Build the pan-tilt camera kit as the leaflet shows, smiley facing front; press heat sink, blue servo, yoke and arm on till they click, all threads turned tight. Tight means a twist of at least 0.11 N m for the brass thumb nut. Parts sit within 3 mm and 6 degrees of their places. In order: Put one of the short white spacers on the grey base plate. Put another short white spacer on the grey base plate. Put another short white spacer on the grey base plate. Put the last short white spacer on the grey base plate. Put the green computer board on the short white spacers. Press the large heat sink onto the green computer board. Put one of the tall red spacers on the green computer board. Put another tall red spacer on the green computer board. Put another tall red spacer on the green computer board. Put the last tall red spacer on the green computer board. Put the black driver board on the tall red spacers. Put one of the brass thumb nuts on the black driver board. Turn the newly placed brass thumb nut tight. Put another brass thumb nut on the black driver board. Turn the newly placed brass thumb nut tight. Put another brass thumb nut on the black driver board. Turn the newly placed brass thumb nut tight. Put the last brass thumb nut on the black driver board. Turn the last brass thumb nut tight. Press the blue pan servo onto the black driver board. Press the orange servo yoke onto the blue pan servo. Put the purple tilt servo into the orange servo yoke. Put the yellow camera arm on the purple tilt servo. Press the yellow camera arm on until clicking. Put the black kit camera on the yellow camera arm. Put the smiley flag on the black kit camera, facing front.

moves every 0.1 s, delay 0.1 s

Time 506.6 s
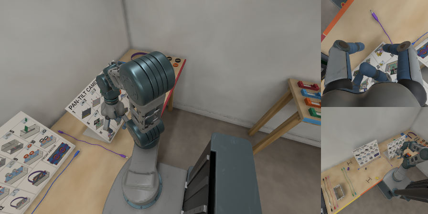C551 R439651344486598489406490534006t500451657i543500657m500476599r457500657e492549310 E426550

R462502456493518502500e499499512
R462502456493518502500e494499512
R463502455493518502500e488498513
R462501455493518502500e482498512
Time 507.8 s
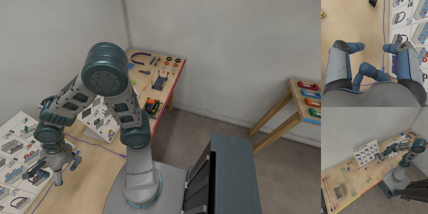C551 R390654286468592475461511591006t500451657i543500657m500476599r457500657e464548316 E426550

R461501455491517500500
R462501455490517500500
R462502456490517500500
R462502456490517500500e465510478
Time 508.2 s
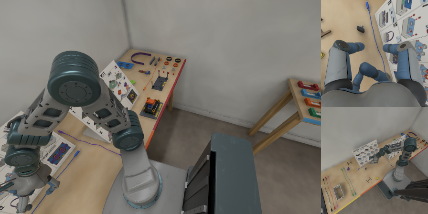C551 R376654269464589472482523596006t500451657i543500657m500476599r457500657e452550311 E426550

R461502456490516499500e466512477
R461502455490516499500e466512475
R461502456489516499500e466512474
R462502456489516499500e468513473
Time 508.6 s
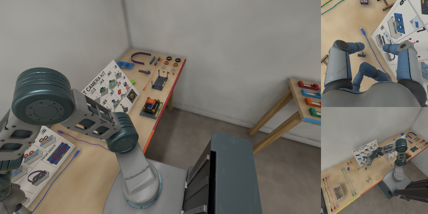C551 R358655248458585468508538592006t500451657i543500657m500476599r457500657e434555298 E426550

R461502456489516499500e470516473
R461502456489516499500e471515471
R461502456488516499500e470516470
R461502456488515498500e471517471
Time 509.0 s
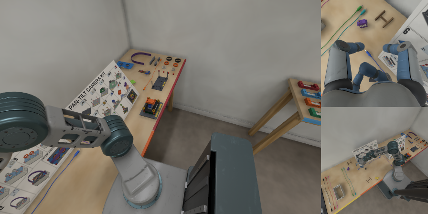C551 R342656229453581465529552580006t500451657i543500657m500476599r457500657e421561286 E426550

R461502456488515498500e472519470
R462503456488515498500e473520469
R462506456487515498500e473524469
R467509466489512499500e473513469
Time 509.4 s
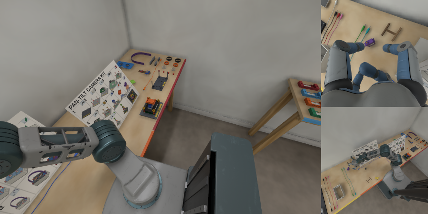C550 R327657211449577461547563562006t500451657i543500657m500476599r457500657e409570274 E426550

R478511481493508500500e477495469
R490510489496505500500e484487472
R496510492497504500500e489493477
R495510494496504500500e490497481
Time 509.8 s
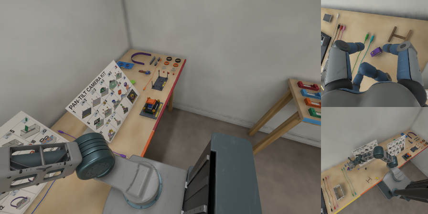C550 R321662204446574460553567552006t500451657i543500657m500476599r457500657e402568262 E426550

R493512494496504499500e490499481
R495516495496504499500e490500480
R499520498496505499500e490504481
R501515501497504499500e493503488
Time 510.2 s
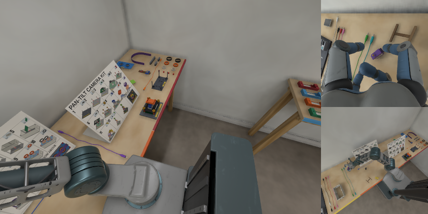C550 R319668202445572459557569545006t500451657i543500657m500476599r457500657e397568255 E426550

R500507501
hold
hold
hold
hold
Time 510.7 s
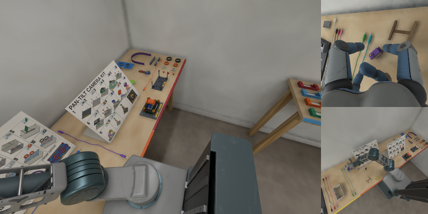C551 R319670202444572459558569543006t500451657i543500657m500476599r457500657e397569253 E426550

hold
Rt500518500
Rt500511505
Rt500518501
Rt500528490
Rt500533484
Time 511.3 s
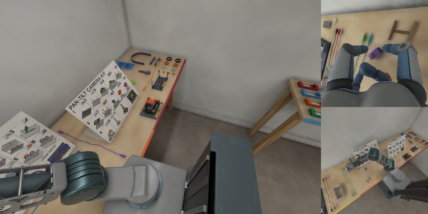C551 R319670202444572459558569543000t500465660i543500657m500476599r457500657e397569253 E426550

Rt500530484
Rt500523486
Rt500520487
Rt500519486
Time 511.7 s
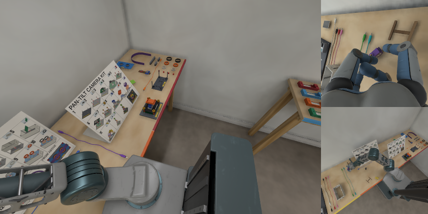C551 R319670202444572459558569543000t500503642i543500657m500476599r457500657e397569253 E426550

Rt500517485
Rt500515486
hold
Rt500510490
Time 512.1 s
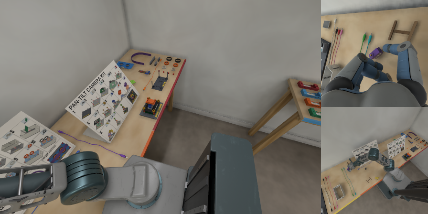C551 R319670202444572459558569543000t500518631i543500657m500480597r457500657e397569253 E426550

R500504499
R498513496499500500500
R496520494
R495522494
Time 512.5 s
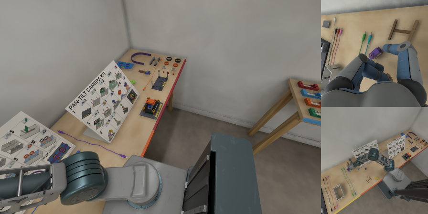C551 R318672202444572459558569543000t500520629i543500657m500481597r457500657e395571252 E426550

R496520495
R496516496
R497510497
R499504499
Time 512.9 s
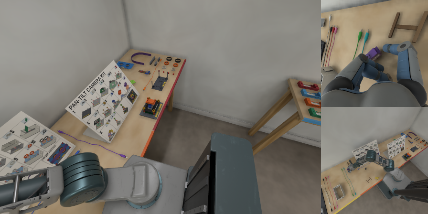C550 R316681199444572458558570543000t500520629i543500657m500481597r457500657e391578249 E426550

hold
hold
Ri492500503r508500503
hold
Ri492500502r508500502
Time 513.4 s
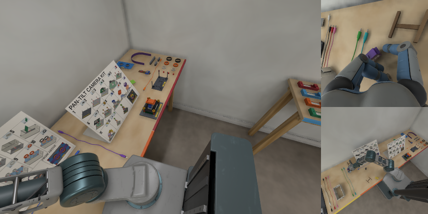C550 R316682199444572458558570543000t500520629i540500659m500481596r460500659e391578249 E426550

Ri489500500r511500500
Ri487500499r513500499
Ri487500498r513500498
Ri488500498r512500498
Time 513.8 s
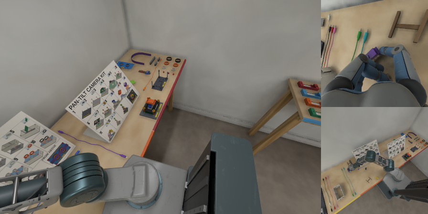C551 R316682199444572458558570543000t500520629i528500660m500481596r472500660e391578249 E426550

Ri485500496r515500496
hold
hold
R500488500
R500474501
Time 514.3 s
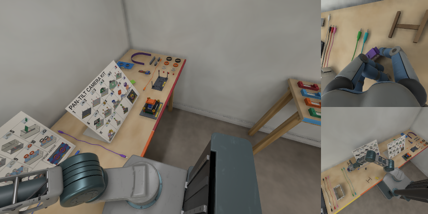C550 R316680199444572458558570543000t500520629i527500661m500481596r473500661e391577249 E426550

R501459503503498502500
R503451505506496503500
R504446506509493505500
R505444508511492507500
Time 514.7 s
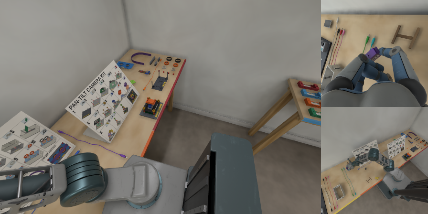C550 R317661201443572461552569551000t500520629i527500661m500481596r473500661e400565253 E426550

R506443509512491507500
R507443509513491507500
R508445512513491506500
R511447516513490506500
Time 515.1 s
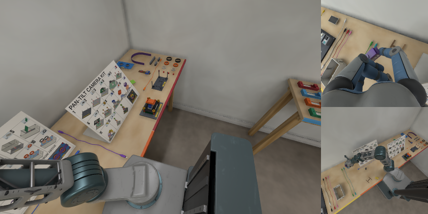C550 R320638205441573466538563568000t500520629i527500661m500481596r473500661e413555259 E426550

R516454525513490506500
R522464534513491506500
R527478542513491506500
R530489546514491505500
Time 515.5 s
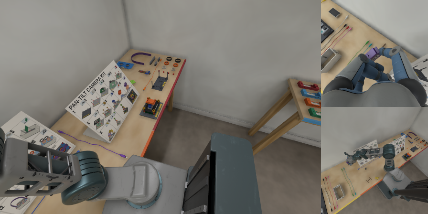C550 R329623218438573471523551583000t500520629i527500661m500481596r473500661e428549270 E426550

R531497548514490505500
R531500547514490504500
R531500548514491504500e535501535
R531500549514491504500e536503535
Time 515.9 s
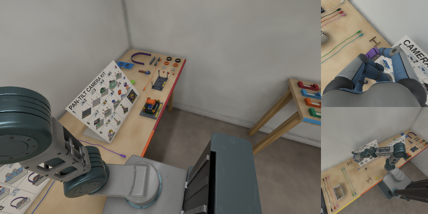C550 R342622238437574477507535593000t500520629i527500661m500481596r473500661e443548284 E426550

R532500549514491504500
R531500548514490503500
R531501547514490503500
R531501548514491503500
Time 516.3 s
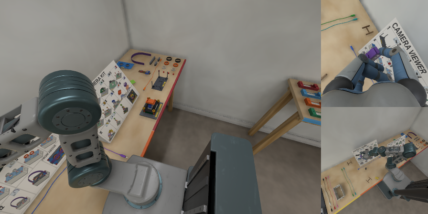C551 R355622258435574483493516598000t500520629i527500661m500481596r473500661e460551297 E426550

R529500544513492502500e535513534
R526500540511492502500e522507545
R525501540511492502500e516501552
R528500544513492502500e518499550
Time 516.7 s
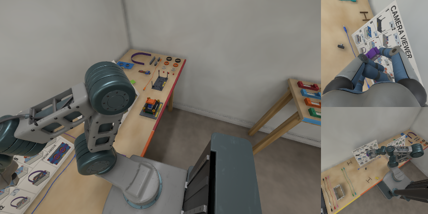C551 R367622275434574488481499598000t500520629i527500661m500481596r473500661e472555314 E426550

R531499546514491502500e527499540
R532500547514491501500e537500529
R532500547514491501500e542500517
R531500546514491501500
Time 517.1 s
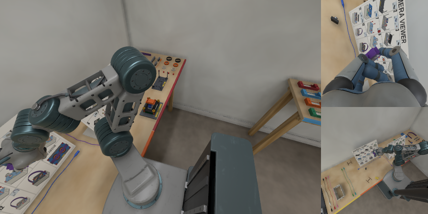C551 R380622295433574494469479593000t500520629i527500661m500481596r473500661e486555328 E426550

R531500546514491501500
R531500548514491501500
R531500548514490501500
R531500547514491500500
